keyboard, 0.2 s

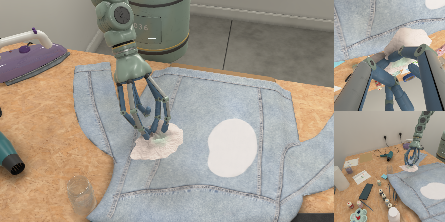R -41 668 557, 29 79 -55, 38 -62 -69, 66, tips 0 38 125, 6 -2 190, 23 32 191, -23 32 191, -5 -2 190. Camera 1603, 0 73 68, 100 0 0

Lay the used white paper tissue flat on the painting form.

> d44 f11 w15 q4 x1
